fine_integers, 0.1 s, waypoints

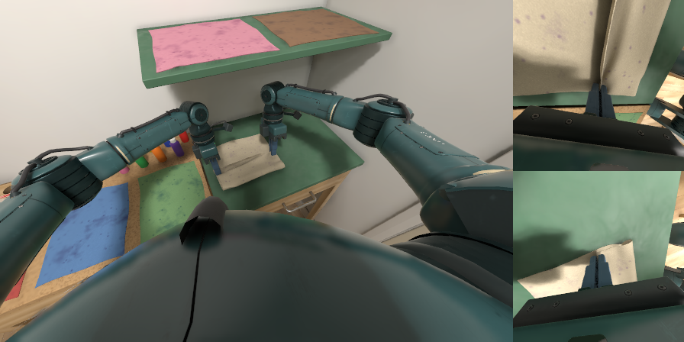R 519 -177 821, -27 0 -96, -95 -17 27, 2. L 476 39 820, -27 -11 -96, -95 -16 28, 2. Base. Head -13 54. Camera 100 -16 1308, 57 -13 -81, -22 -97 0
51912,-17730,82123,22566,-18987,-3178,249,47633,3871,81972,22066,-18463,-2034,192,0,0,0,-2256,9454

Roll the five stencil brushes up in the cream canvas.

51832,-18228,82111,22645,-19064,-3074,315,47463,4009,82003,22142,-18539,-1939,294,0,0,-2,-2257,9454
